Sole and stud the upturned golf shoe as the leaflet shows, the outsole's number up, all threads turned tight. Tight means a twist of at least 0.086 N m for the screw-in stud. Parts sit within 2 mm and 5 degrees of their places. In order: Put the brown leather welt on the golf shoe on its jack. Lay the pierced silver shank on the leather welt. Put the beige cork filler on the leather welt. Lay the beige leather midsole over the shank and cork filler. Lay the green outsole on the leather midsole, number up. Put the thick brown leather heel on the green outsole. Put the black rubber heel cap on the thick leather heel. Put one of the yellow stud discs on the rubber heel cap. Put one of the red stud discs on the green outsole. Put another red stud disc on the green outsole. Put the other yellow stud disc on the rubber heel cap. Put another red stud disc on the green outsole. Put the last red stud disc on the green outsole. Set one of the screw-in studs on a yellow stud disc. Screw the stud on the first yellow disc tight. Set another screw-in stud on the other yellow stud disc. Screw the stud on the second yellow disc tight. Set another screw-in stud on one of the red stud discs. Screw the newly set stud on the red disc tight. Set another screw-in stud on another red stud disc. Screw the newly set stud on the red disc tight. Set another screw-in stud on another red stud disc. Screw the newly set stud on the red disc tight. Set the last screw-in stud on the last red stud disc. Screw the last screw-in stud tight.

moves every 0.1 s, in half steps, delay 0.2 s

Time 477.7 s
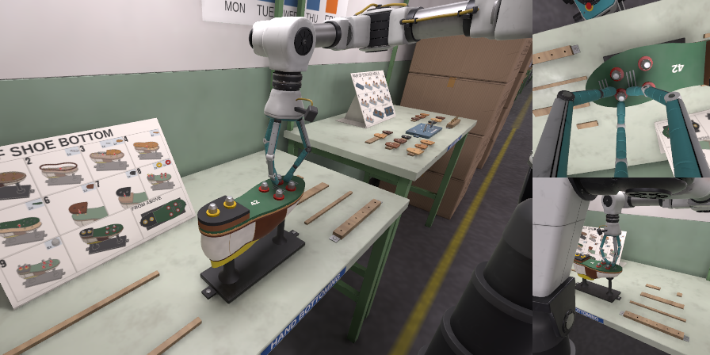C527 R513577396500600500402500483020t500484700i514508700m486508699e575495459

Rt500502499i497498499m502499499
Rt500506498i492496497m508496497
Rt500510496i487493494m513493495
Rt500508497i490494495m510495496
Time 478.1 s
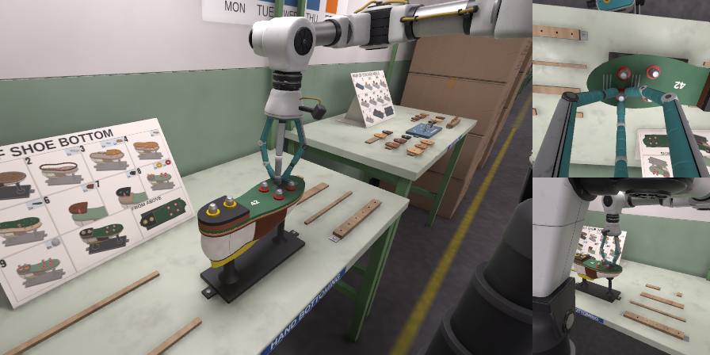C527 R513577396500600500407500463013t500488700i511506700m488507699e575493459

Ri490494496
R501498496502506501500
R501496496502544501500
R501496496500588500500
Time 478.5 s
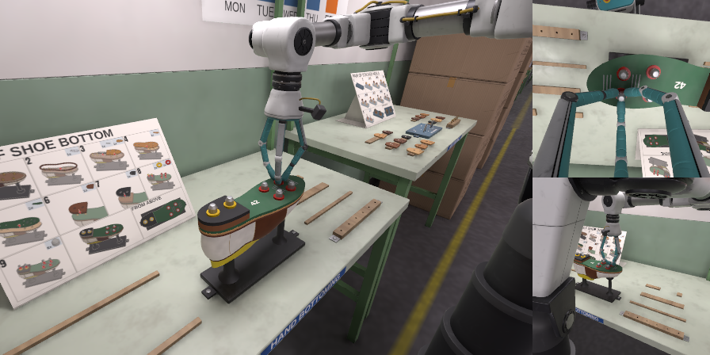C527 R513577396500600500407500463011t500489699i510506699m489506699e575493459

R501496498500622500500
R501498498500634500500
R501498496500636500500t500508497i487495495m509492496
R501498496500638500500t500509497i485494494m510491496
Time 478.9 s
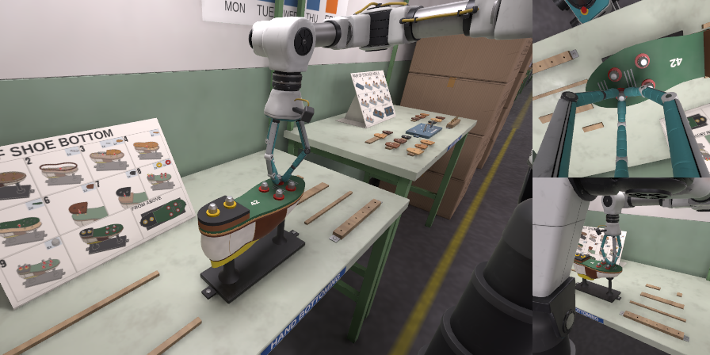C527 R513577397500600500401500512011t500489699i511505700m490507699e575494459

R501496498500638500500t500510497i484494494m511490495
R501496498500638500500
R501498498500638500500
R501496496500638500500
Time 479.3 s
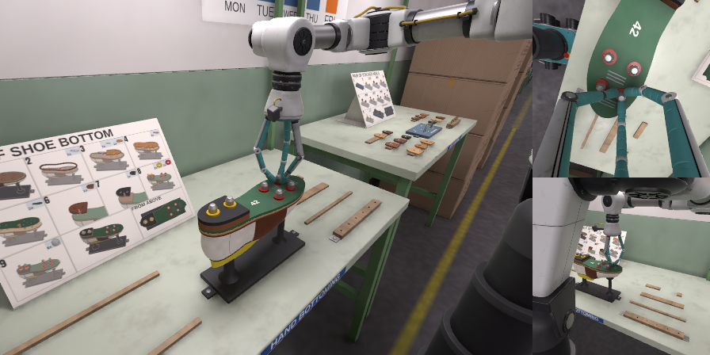C527 R513577396500600500448500586011t500489699i511505699m490506699e576497459

R501496496500638500500
R501498496502638501500
R503498497502638501500e504506501
R503496497502638501500
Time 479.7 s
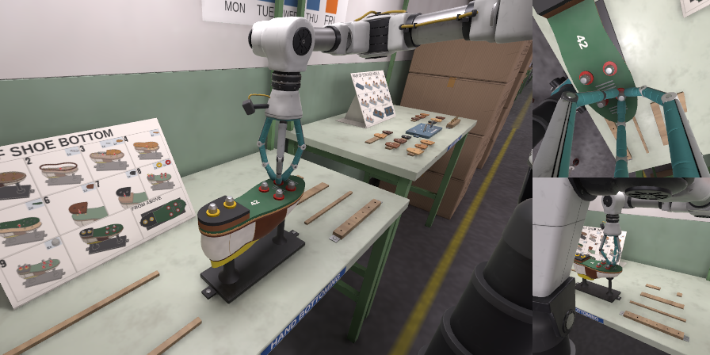C527 R513577396500600500517500599011t500489699i511506699m490507699e576499458

R503496499500638500500
R501496496500638500500
R503496497500638500500
R503496497500638500500
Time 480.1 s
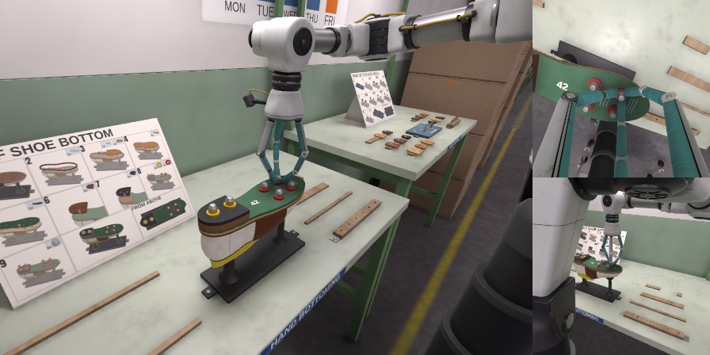C527 R513577396500600500583500556011t500488699i511505699m490506699e576500458

R501496496500638500500
R501496496500638500500i484495494
R501498496500638500500
R501496496502636501500
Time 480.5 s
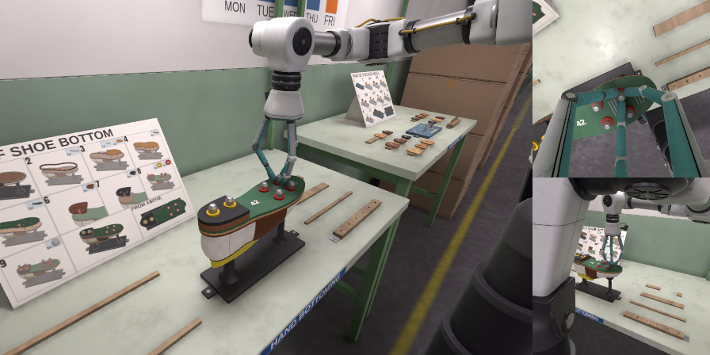C527 R513577397500600500598500478011t500488699i511505699m490506699e577503458

R501496496502636501500
R501496496500638500500
R501496496500638500500
R501496496500638500500
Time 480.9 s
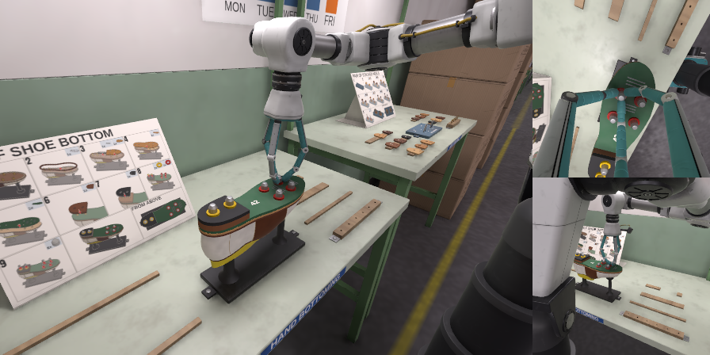C527 R513577397500600500543500410011t500488699i510506699m490506699e577508457

R501496496500638500500e505516497
R501496496500630500500t500508497i488496495m508493496
R501496496500594500500t500503499i496499499m503498499
Rt500499500i501500500m499500500
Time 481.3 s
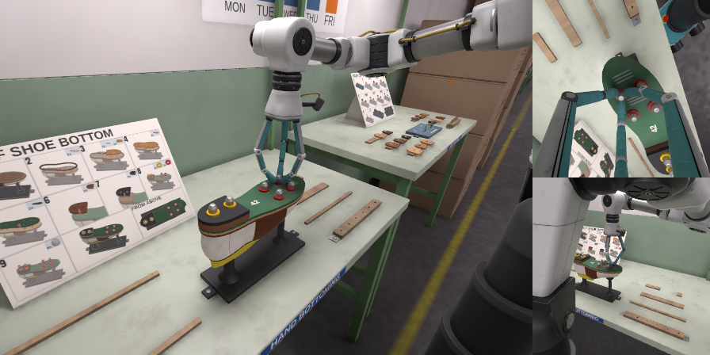C527 R513577396500600500473500404011t500488699i510506699m489506699e578510457

R501496496500518500500t500498500i502501500m499501500
Rt500498500i502501500m499501500
Rt500498500i502501500m498501500
Rt500498500i502501500
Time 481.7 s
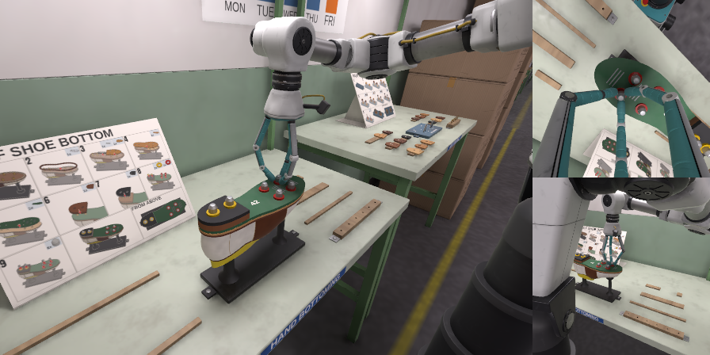C527 R513577396500600500444500417015t500486700i512507699m487507699e578512456

Ri502501500m499501500
R501498498502492501500t500499500
R501498498502454501500
R501498498500412500500
R501498498500378500500
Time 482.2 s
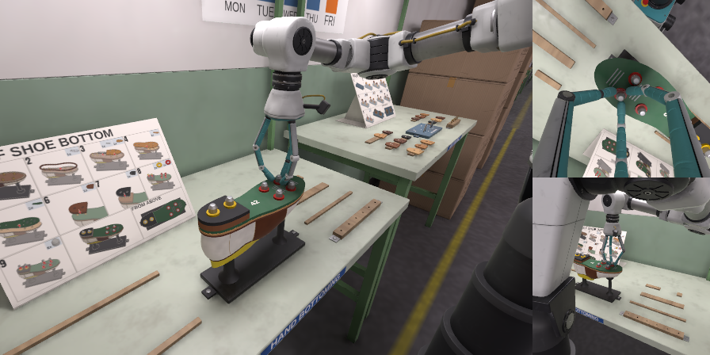C527 R513577396500600500450500413020t500484700i514508700m486508699e578511456

R501498498500366500500
R501498496500362500500
R501498496500362500500
R501498498500362500500
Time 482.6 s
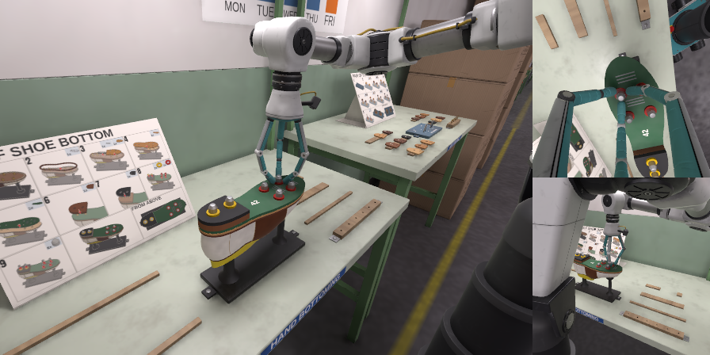C527 R513577396500600500522500402020t500484700i514508700m486508699e578508457

R501498498500364500500
R501498498500364500500
R501498496500362500500
R501498496500362500500
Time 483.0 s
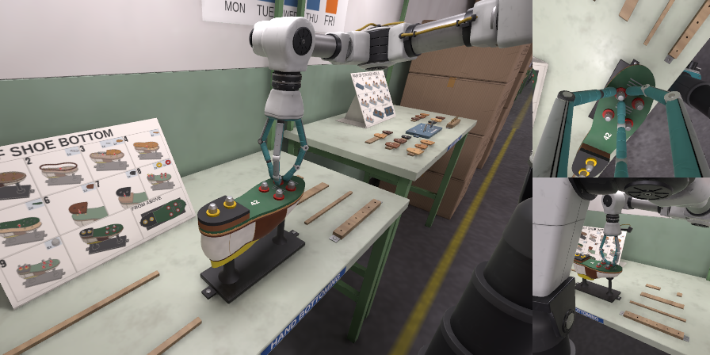C527 R513577396500600500580500440020t500484700i514508700m486508699e577506457

R501498498500362500500e500478506
R501496498500362500500
R501498498500362500500
R501498496499362502500
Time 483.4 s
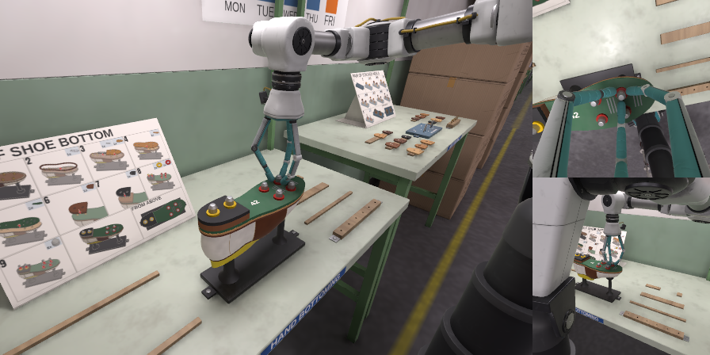C527 R513577396501600500596499527020t500484700i514508700m486508699e576502458

R501498496500362500500
R501498496500362500500
R501498498500364500500
R501498498500364500500
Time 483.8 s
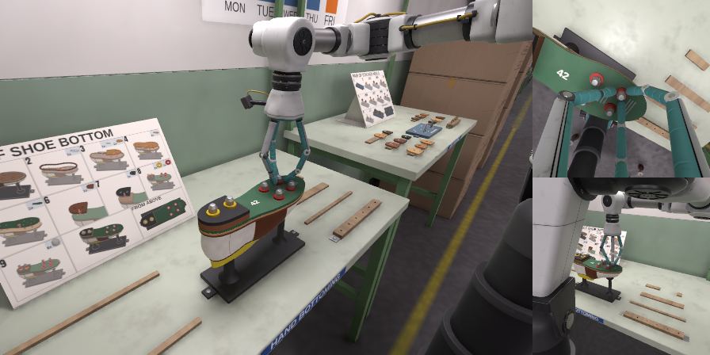C527 R513577396500600500555500583020t500484700i514508700m486508699e576500458

R501498498500362500500
R501498496500362500500
R501498496500362500500
R501496496500362500500
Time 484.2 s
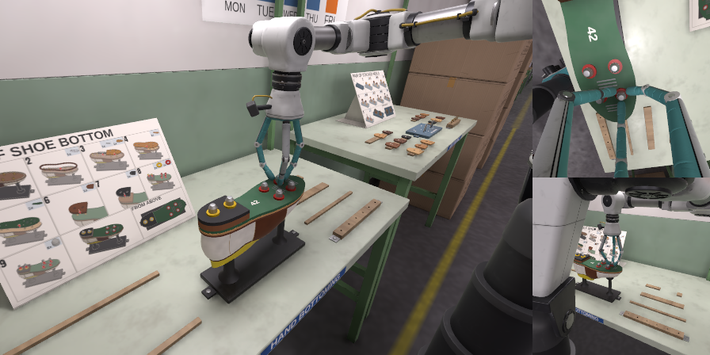C527 R513577397500600500478500598020t500484700i514508700m486508699e576498458

R501496498500362500500
R501498498500362500500
R501498498500362500500e499482502
R501498498500362500500
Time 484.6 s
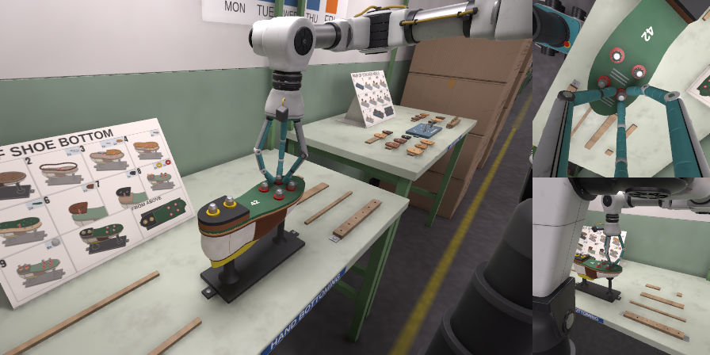C527 R513577396500600500409500542020t500484700i514508700m486508699e576496459

R501498496500370500500t500503500i497499500m502499500
R503500497501408498500t500505500i495498500m504497500
R501498496t500505500
Rt500505500i495497500m504497500
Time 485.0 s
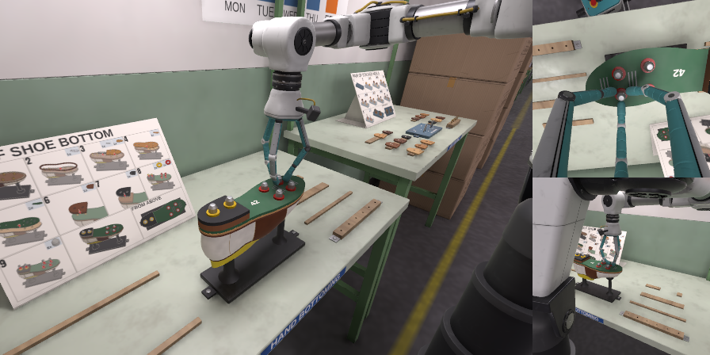C527 R513577396500600500403500475017t500485700i513507700m487508699e575494459

Rt500503499i497498499m503499499
Rt500507497i492495496m509496496
Rt500510495i487492494m514493494
Rt500511496i486491494m515492494
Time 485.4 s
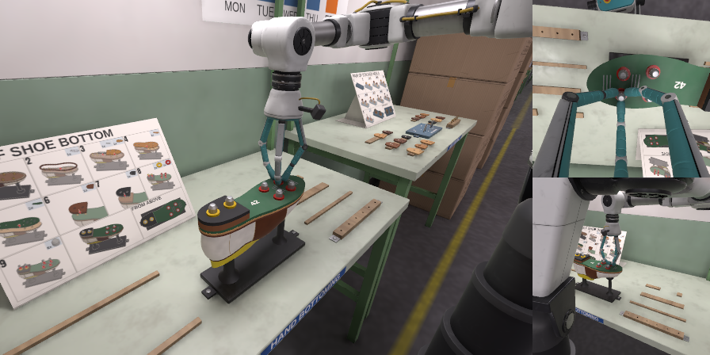C527 R513577396500600500407500463012t500488700i511506700m488507700e575493459

Ri486492494
R501496498500504500500
R501496498500540500500
R501496498500584500500
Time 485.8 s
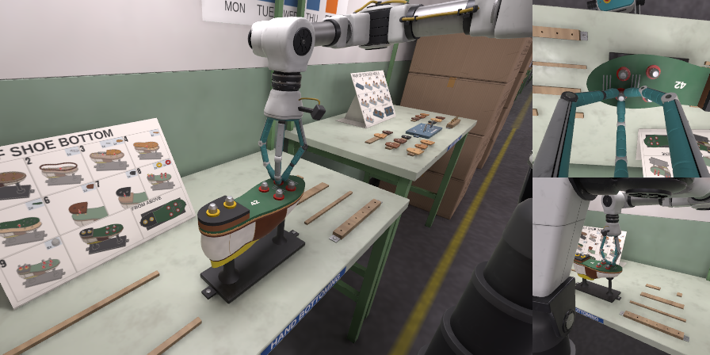C527 R513577396500600500407500464011t500489699i510506699m489506699e575493459

R501496496502620501500
R501496496502634501500t500507498i490495496m509494496
R501498496502636501500i489495496
R501498498499638502500t500509497i487494495m511493495
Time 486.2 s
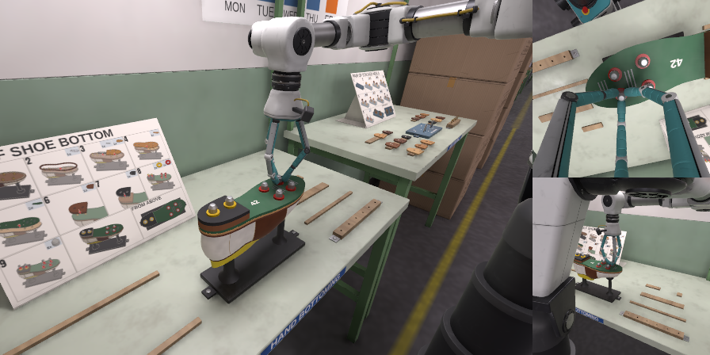C527 R513577396500600500402500521011t500489699i511506699m490507699e575495458

R501496498499638502500t500510497i486493495m513492495
R501496498500638500500t500511496i485493494
R501496498500638500500
R501496496500638500500
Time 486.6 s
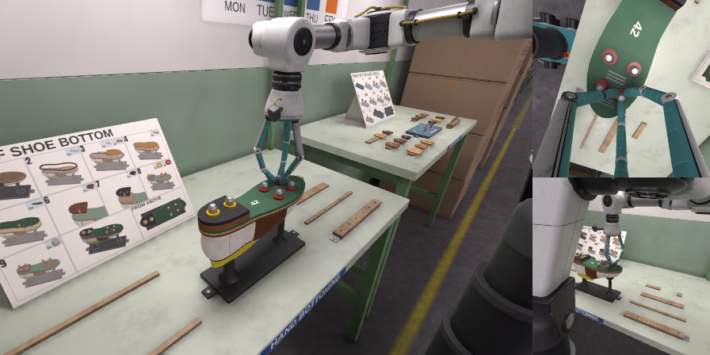C527 R513577396500600500439500579011t500489699i510506699m490506699e576496459

R503496497500638500500
R503496499500638500500
R503498499500638500500e506508502
R503496497502638501500
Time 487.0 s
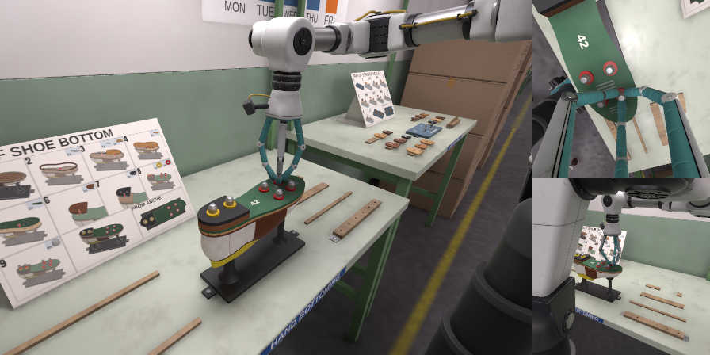C527 R513577396500600500516500599011t500489699i511506699m490507699e576499459

R503496497502638501500
R501496496500638500500
R501496496500638500500
R503496497500638500500
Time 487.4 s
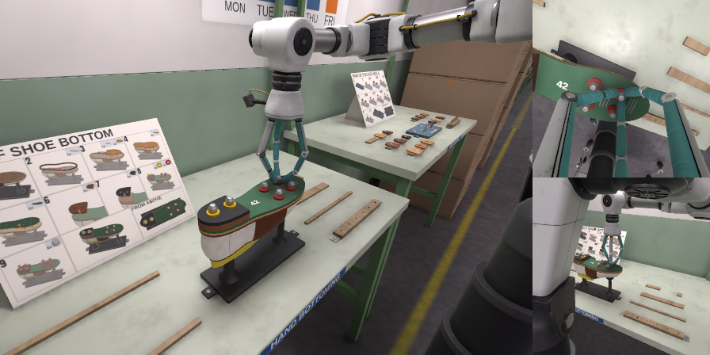C527 R513577396500600500588500548011t500489699i511506699m490506699e576501458

R503496497500636500500t500509497i486494495m511491495
R501496496500636500500t500510496i485494494m513491494
R503496497500638500500
R501496496500638500500
